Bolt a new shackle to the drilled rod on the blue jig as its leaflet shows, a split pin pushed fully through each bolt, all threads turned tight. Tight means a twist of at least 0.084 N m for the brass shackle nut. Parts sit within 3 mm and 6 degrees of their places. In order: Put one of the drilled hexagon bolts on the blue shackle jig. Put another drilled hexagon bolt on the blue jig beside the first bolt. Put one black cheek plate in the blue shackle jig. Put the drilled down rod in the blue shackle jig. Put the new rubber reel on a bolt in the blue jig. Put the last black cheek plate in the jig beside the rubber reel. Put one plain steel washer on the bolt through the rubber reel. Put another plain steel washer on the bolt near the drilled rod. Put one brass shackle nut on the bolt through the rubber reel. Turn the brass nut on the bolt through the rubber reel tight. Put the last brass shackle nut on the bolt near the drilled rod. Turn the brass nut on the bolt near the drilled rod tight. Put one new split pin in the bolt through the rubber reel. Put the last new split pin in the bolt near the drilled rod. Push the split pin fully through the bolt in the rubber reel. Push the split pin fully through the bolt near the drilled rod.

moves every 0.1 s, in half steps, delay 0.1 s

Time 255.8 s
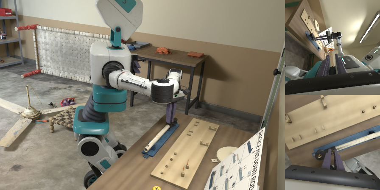C523 R545661550500600500406500465012e522590479 L500616636521500402499400500024e422656695

R500506500500566500500
R500504500500524500500
hold
hold
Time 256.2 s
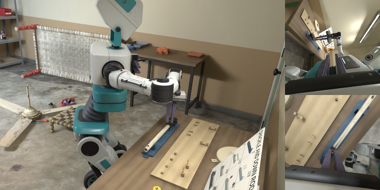C523 R545661550500600500400500504012e522589479 L500616636521500402499400500024e422656695

R501502498499502502510
R501500498499502502509
R500500500500500500500
R500500500500492500500
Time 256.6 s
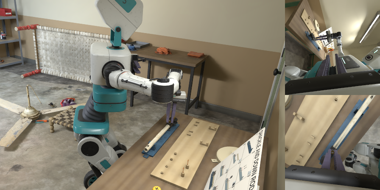C523 R545661550500600500400500504013e522589479 L500616636521500402499400500024e422656695

R500500500500452500500
R500500500500408500500
R500500500500390500500
R500500500500386500500e499500497
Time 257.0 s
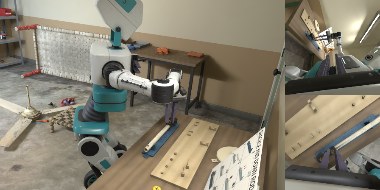C523 R545661550500600500414499449021e522590479 L500616636521500402499400499024e422655695

R500500500501386498500
R499500502502386501500
R500500500502384501500e498498499
R500500500500384500500
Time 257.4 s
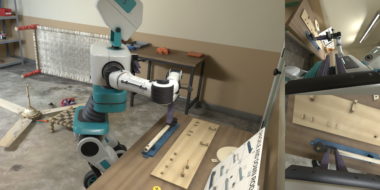C523 R545661550500600500484500401021e522590479 L500616636521500402499400499024e422656695

R500500500500386500500
R500500500500386500500
R501500498500386500500e499500497
R500500500500386500500
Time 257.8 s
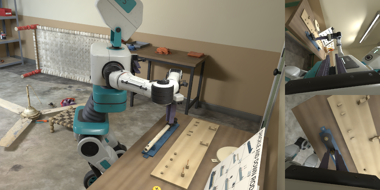C523 R545661550500600500565500424021e522590479 L500616636521500402499400500024e422656695

R500500500502386501500
R500500500502384501500e498502499
R502500501500384500500
R500500500500386500500
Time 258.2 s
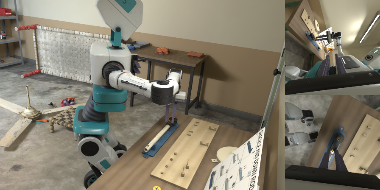C523 R545661550500600500600500501021e522591479 L500616636521500402499400500024e422656695

R500500500500386500500e499500497
R500500500500386500500
R500500500500386500500
R500502500500386500500e499498497
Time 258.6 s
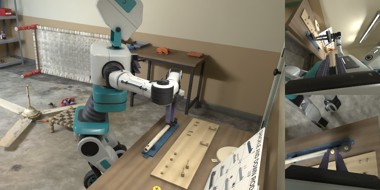C523 R545661550500600500564500577021e522591479 L500616636521500402499400500024e422656695

R500500500500384500500
R500500500500384500500
R500500500500386500500
R501500498500394500479
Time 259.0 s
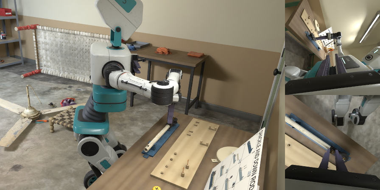C523 R545661550500600500482500598021e522592478 L500616636521500402499400499024e422656695

R500500500500434500500e501498503
R500500500500478500500
hold
R500500500500508500500
